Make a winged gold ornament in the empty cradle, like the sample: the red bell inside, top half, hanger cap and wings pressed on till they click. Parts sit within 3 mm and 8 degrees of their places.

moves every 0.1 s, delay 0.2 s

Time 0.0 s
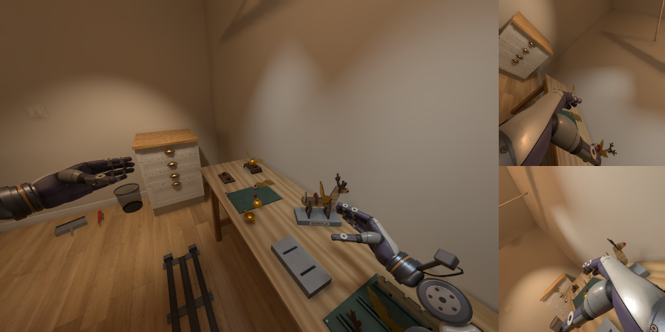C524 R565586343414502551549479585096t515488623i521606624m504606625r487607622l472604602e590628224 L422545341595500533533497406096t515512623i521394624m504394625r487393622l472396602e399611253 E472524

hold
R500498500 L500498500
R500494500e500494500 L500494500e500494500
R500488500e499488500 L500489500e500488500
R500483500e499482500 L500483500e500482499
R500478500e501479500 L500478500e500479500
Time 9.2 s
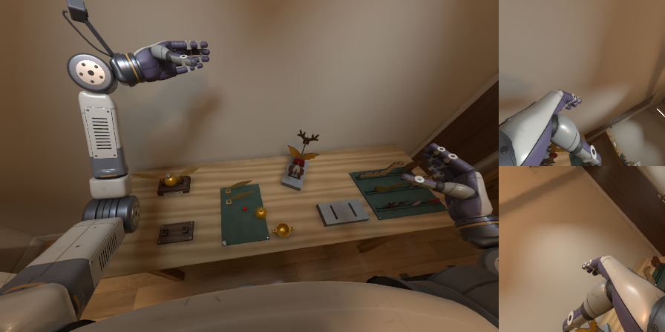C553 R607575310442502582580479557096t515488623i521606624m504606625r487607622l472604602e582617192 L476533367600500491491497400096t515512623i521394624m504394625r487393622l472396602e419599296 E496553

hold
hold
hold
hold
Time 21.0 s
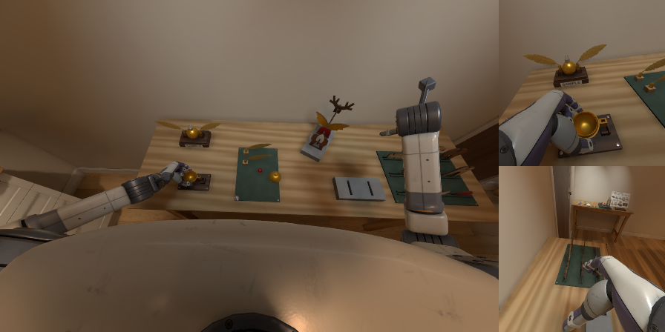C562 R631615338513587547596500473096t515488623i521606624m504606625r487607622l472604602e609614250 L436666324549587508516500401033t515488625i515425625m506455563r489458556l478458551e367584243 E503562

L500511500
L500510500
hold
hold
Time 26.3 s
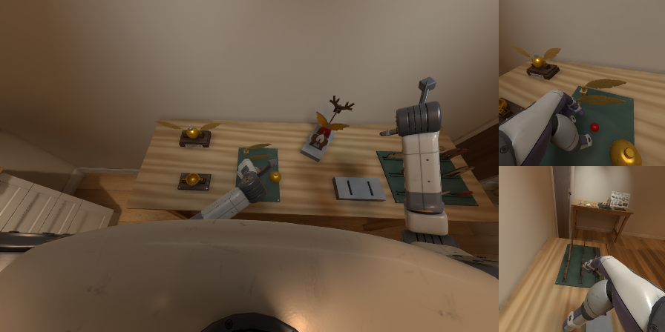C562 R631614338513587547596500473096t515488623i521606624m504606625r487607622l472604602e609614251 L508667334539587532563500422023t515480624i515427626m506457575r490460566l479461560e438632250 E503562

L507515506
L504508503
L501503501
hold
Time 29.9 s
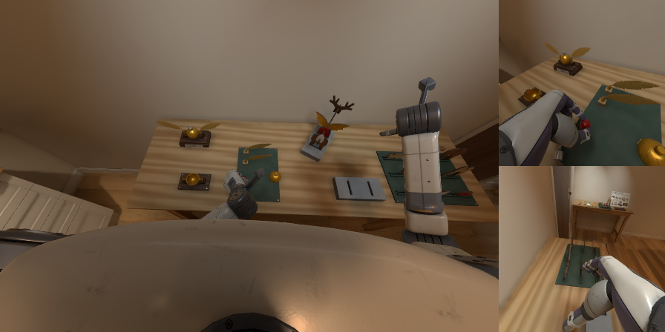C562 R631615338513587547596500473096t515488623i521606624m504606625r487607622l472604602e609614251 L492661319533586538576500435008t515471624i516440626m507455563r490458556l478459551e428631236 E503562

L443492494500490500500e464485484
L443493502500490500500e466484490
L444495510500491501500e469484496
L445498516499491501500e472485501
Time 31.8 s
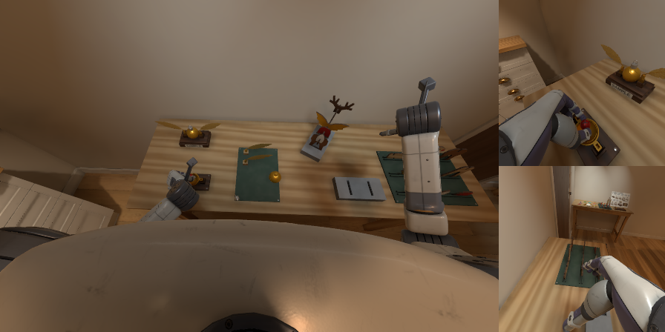C562 R631615338513587547596500473096t515488623i521606624m504606625r487607622l472604602e608614250 L436662323518587546593500465008t515471624i516440626m507455563r490458556l478458551e400619227 E503562

L500510500t502493498i501506498m500500501r500500501l500500501
L500509500t501494498m500500502
L500507500i501505499m500501503r500501502l501501502
L500505500t500495499r500501502l501501502
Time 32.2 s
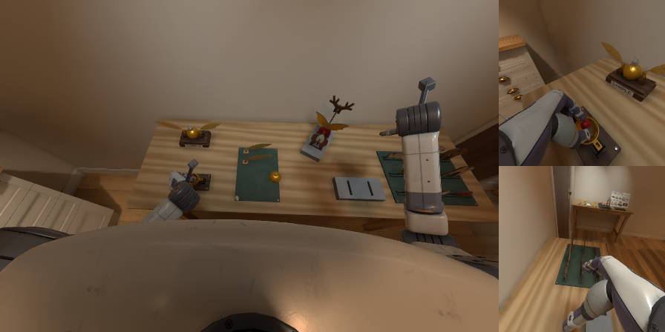C562 R631615338513587547596500473096t515488623i521606624m504606625r487607622l472604602e609614250 L436665323518587546593500464008t516471625i515440626m507455563r490457556l478458551e401619226 E503562

Lm500501502r500501502l501501502
Lm500500502r500500502
Ll500500501
Li500505498m500500502r500500501l500500501
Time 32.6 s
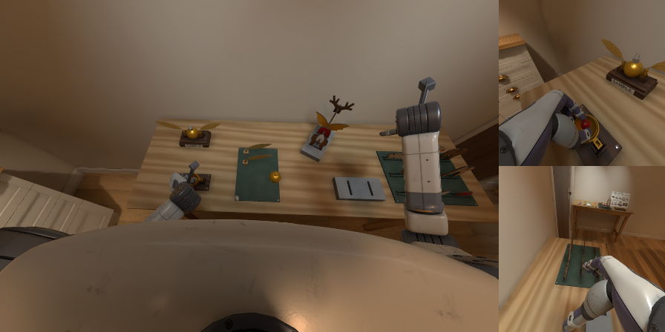C562 R631615338513587547596500473096t515488623i521606624m504606625r487607622l472604602e609614250 L436667323518587546593500464008t516471624i516439626m507456566r490458559l479459553e401620226 E503562

Lt500498499i500502499m500500501
Lt500499500i500499500m500500499r500500499l500500499
Lt500502500i500498500r500500499
Lt500504500i500496500
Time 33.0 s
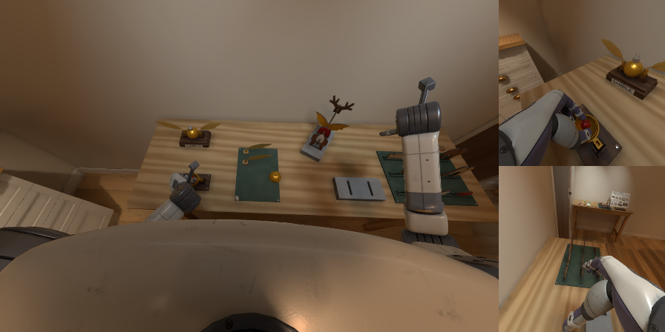C562 R631615338513587547596500473096t515488623i521606624m504606625r487607622l472604602e609614250 L436667323518587546593500464008t516471624i515439626m507456568r490458560l478460555e401620226 E503562

Lt500505500i500496500
Lt500503500i500494500m500500501r500500501l501500501
Lt500499500m500501503r500501503l501501502
Lt500498500i499496500
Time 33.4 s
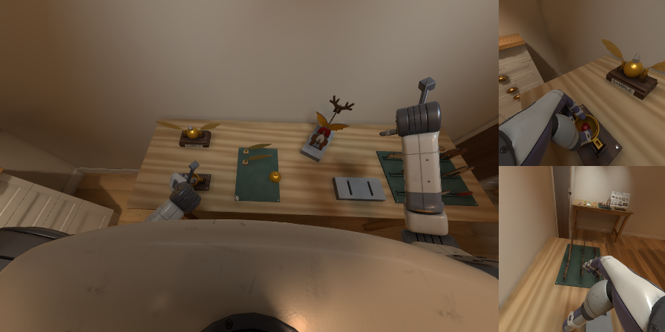C562 R631615338513587547596500473096t515488623i521606624m504606625r487607622l472604602e609614250 L436667323518587546593500464014t516475624i516436626m507456567r490458559l478460553e401620226 E503562

L500498500i499496500m500500502r500500502l500500502
L500495500m500500501r500500501
L500493500i499497500l500500501
L500492500i500501500m500500502r500500502l500500502e496498502
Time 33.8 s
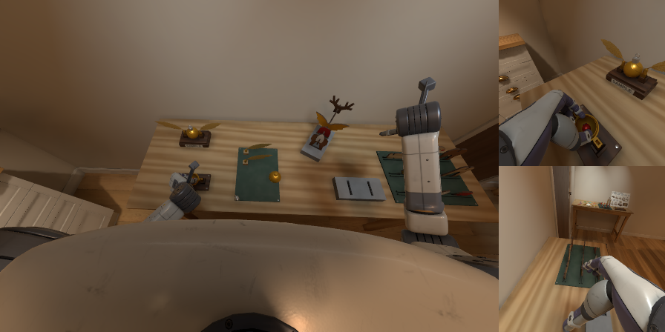C562 R631615338513587547596500473096t515488623i521606624m504606625r487607622l472604602e608614250 L436667323518587546593500464014t516474624i515433625m507457569r490459562l479460556e401620226 E503562

L500493500t499500500i500502500
Lm499500502r500500502
Li500502500m499500502r500500502l500500501
Lm500500502
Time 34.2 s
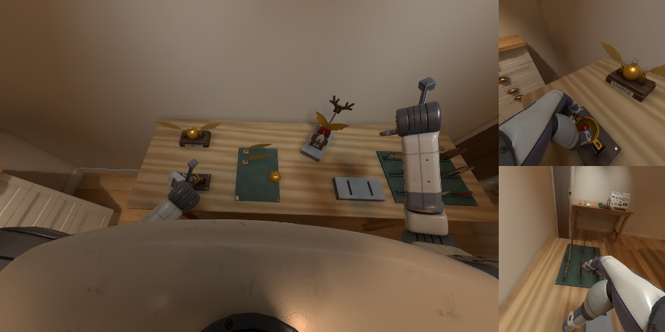C562 R631615338513587547596500473096t515488623i521606624m504606625r487607622l472604602e609614250 L436664323518587546593500464014t516473624i515431626m507457571r490459564l478460558e400619227 E503562

Lr500501501
L501498500m500499502l501500501
L507491500500502500500
L516482500500505500500
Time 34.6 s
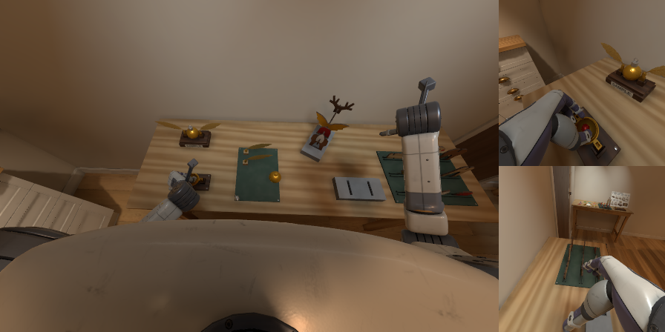C562 R631615338513587547596500473096t515488623i521606624m504606625r487607622l472604602e608614250 L436663323518587546593500464013t515473624i515433626m507457573r490459566l478460559e400619227 E503562

L531480500500508500500l500501500
L545483500500509500500e517512513
L554486500500509500500e525516516
L557489500500509500500e531517517
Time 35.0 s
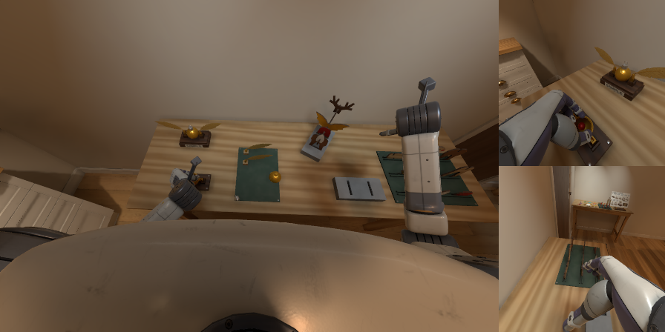C562 R631615338513587547596500473096t515488623i521606624m504606625r487607622l472604602e609614250 L443658323520587545591500459014t515473624i515433626m506456574r490460566l479460559e402620228 E503562

L558492500499509500500e535517516
L558494500499509500500e537515516
L558496500500509500500e538513515
L557498500500509500500e537511515
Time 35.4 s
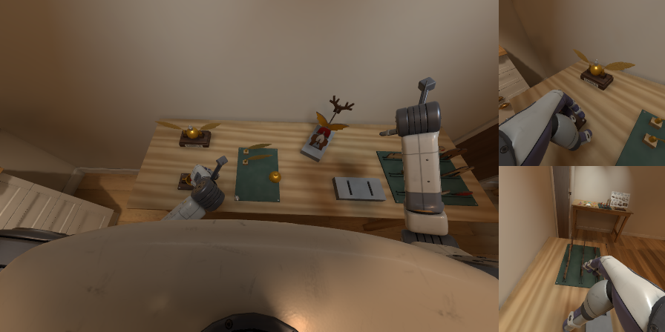C562 R631615338513587547596500473096t515488623i521606624m504606625r487607622l472604602e608614250 L466653323526587542585500447014t515473624i515433626m506456574r490460566l479461559e414627235 E503562

L558499501500509500500e538508516
L558499501500509500500e538506516
L558501502500509500500e538504516
L557504502499509500500e537502515
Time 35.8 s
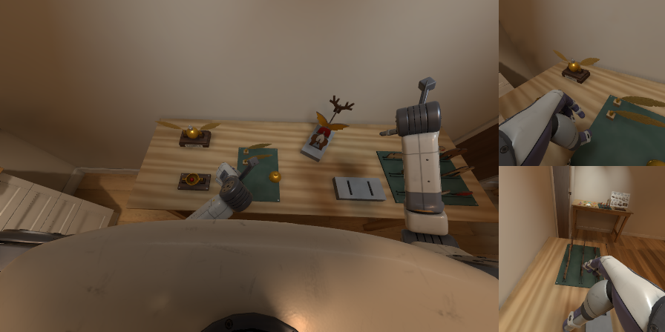C562 R631615338513587547596500473096t515488623i521606624m504606625r487607622l472604602e609614250 L491652323530587538578500437014t515473624i515433626m506456574r490460566l479461559e430632242 E503562

L555507503499509500500e535499515
L552511504500509500500e531498514
L539516506500507500500e521498512
L525519507500505499500e509498514
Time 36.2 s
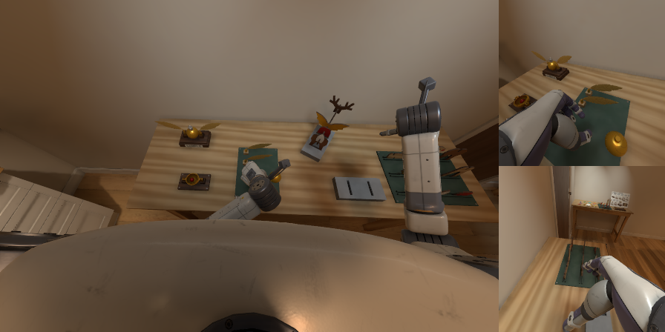C562 R631615338513587547596500473096t515488623i521606624m504606625r487607622l472604602e609614250 L515653324534588533569500428014t515473624i515433626m506456574r490460566l479461559e446633248 E503562

L510513505e500498511
L502506502
hold
hold
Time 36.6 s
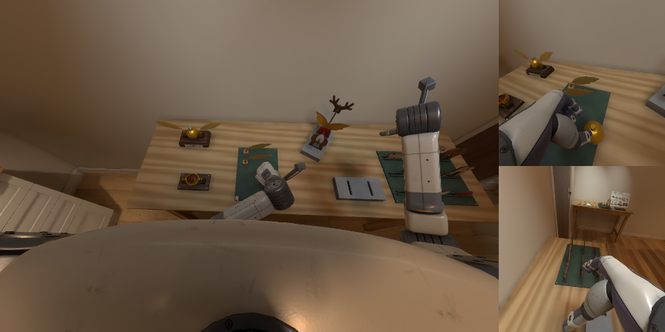C562 R631615338513587547596500473096t515488623i521606624m504606625r487607622l472604602e608614250 L527659326537588531564500423014t515473624i515433626m506456574r490460566l479461559e452632253 E503562

hold
hold
hold
L501505501
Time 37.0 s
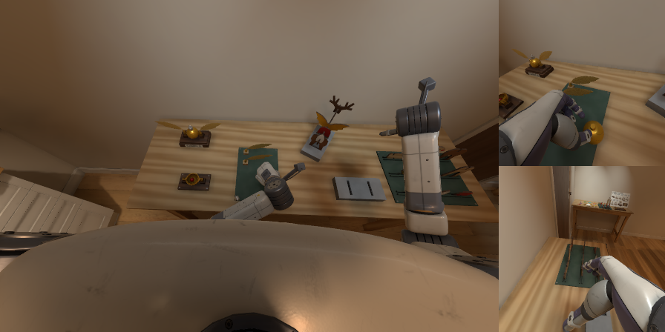C562 R631615338513587547596500473096t515488623i521606624m504606625r487607622l472604602e608614250 L527660326537587531563500423014t515473624i515433626m506456574r490460566l479461559e451632254 E503562

L503511503499501501500
L505516505e501498511
L507518506e499497517
L506517506e500497517
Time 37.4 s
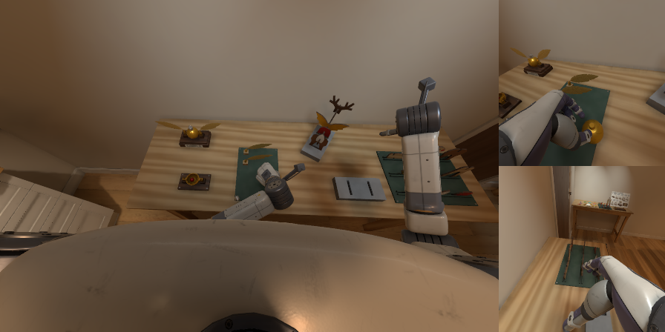C562 R631615338513587547596500473096t515488623i521606624m504606625r487607622l472604602e609614250 L527663327537588530563500422014t515473624i515433626m506456574r490460566l479461559e452632254 E503562

L505513505e501497513
L503508503e501498507
Le501499503
hold
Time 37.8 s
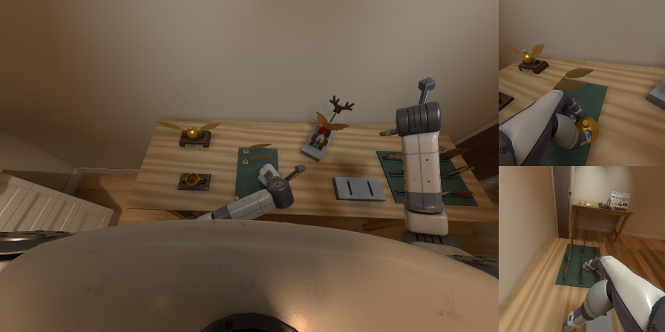C562 R631615338513587547596500473096t515488623i521606624m504606625r487607622l472604602e609614250 L530669329537588530563500422014t515473624i515433626m506456574r490460566l479461559e452631260 E503562

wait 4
Lt500495500i500506500
hold
Lt500495500i500506500
Lt500496500i501506500
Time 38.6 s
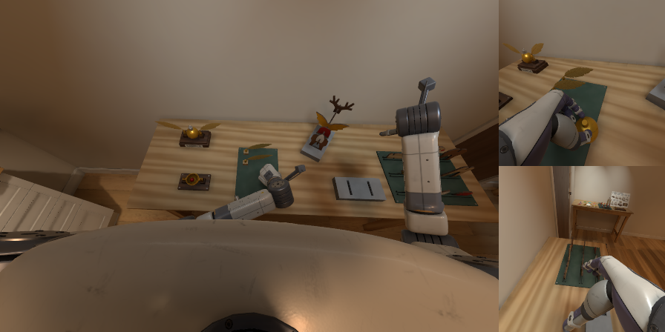C562 R631615338513587547596500473096t515488623i521606624m504606625r487607622l472604602e608614250 L530669329537588530563500422013t515473624i515434626m506456574r490460566l479461559e452630261 E503562

Lt500496500i501506500
Lt500496500i501506500
Lt500499499i500504499
Lt500494498i501508497m500500499
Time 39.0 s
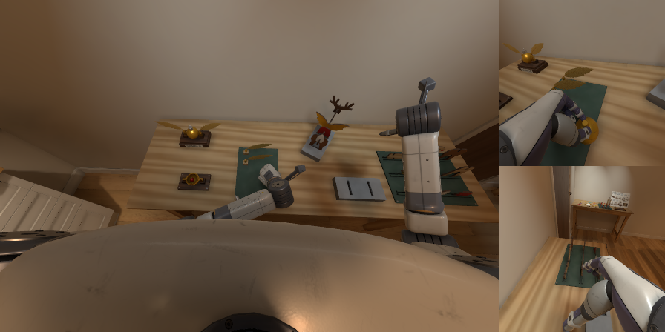C562 R631615338513587547596500473096t515488623i521606624m504606625r487607622l472604602e609614250 L530669329537588530563500422004t515468625i516441626m506456574r490460566l479461559e452630261 E503562

Lt501488496i502513495m500500497r500500497l501499498
L500500500t502483495i503514494
Lm500500497r500500497l501499497
Li502514495m500500497r500500497
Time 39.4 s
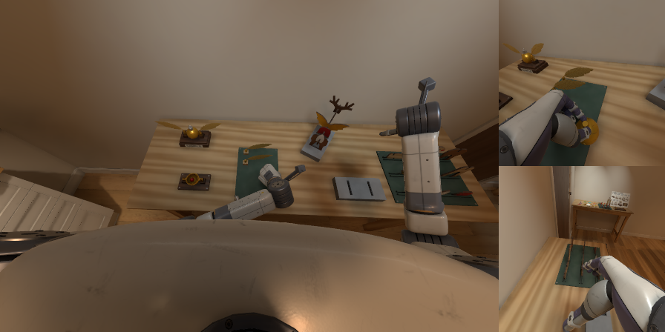C562 R631615338513587547596500473096t515488623i521606624m504606625r487607622l472604602e609614250 L530669329537588530563500422003t515468624i516443626m506456574r490460565l479461559e452630261 E503562

Lt502485495m500500497r500500497l500500498
Lm500500497r500500497l500500498
hold
L499499500500499500500m500500497r500499497l500499498
